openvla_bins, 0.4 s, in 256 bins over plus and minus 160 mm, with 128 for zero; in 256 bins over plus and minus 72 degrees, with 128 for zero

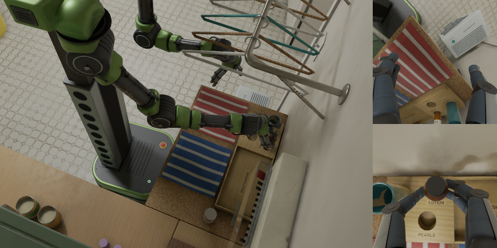R 374 68 1471, 50 56 66, -29 82 -49, 30, tips 0 -23 145, 12 25 147, -12 24 147. L 196 -221 1591, -6 49 87, 92 -31 24, 126, tips 0 75 145, 12 -74 147, -12 -74 147. Base. Camera 2285, 4 -48 -87

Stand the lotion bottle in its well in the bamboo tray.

128 132 134 128 128 128 32 128 128 128 128 128 128 128 128 128 128 128 128 128 128 128 255 128 128 128 128 128 128 128 128 128 128 128 128
